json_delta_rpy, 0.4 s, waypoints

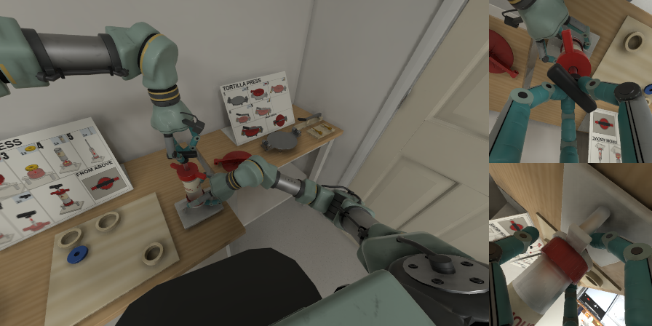R 501 -10 53, 32 72 -61, -92 8 -38, 74, tips 0 -51 147, 29 17 147, -44 26 146. L 505 0 257, -1 0 -100, -91 42 1, 12, tips 0 19 145, 4 -11 141, -8 -9 142. Base. Camera 100 -30 573, 68 -25 -69, -35 -94 0

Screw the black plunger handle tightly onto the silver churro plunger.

{"right": {"position": {"x": -10.2, "y": -27.1, "z": 10.0}, "thumb": {"thumb_x": 0.0, "thumb_y": -0.4, "thumb_z": -0.5}, "index": {"index_x": -0.2, "index_y": 0.0, "index_z": 0.1}, "middle": {"middle_x": 0.2, "middle_y": 0.3, "middle_z": 0.1}}, "left": {"position": {"x": 1.4, "y": 0.3, "z": 3.7}, "rotation": {"roll": 0.0, "pitch": 0.0, "yaw": 0.9}, "grip": 0.12, "thumb": {"thumb_x": 0.0, "thumb_y": 4.1, "thumb_z": 0.3}, "index": {"index_x": 2.9, "index_y": -1.9, "index_z": 0.4}, "middle": {"middle_x": -2.8, "middle_y": -1.8, "middle_z": 0.6}}, "base": {"forward": 0.0, "left": 0.1, "turn_left": 0.0}}
